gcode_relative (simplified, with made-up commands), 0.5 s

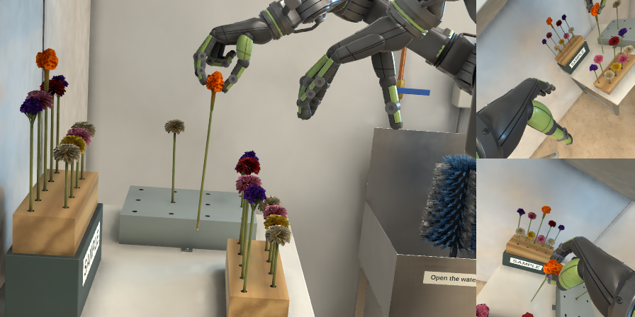R 643 -77 393, 33 16 -93, 90 -35 26, 25, tips 15 25 125, 24 66 125, 7 65 126, -10 41 64, -21 39 57. L 532 337 426, 0 0 -100, -87 50 0, 96, tips 15 12 123, 21 -106 124, 4 -106 125, -13 -107 122, -28 -104 102. Base. Camera 906 1318 631, -21 -94 -26, -98 20 8

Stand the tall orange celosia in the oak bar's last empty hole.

T1 G91 G1 X-55.5 Y70.6 Z-8.3 A0.0 B0.0 C0.0 S21.9
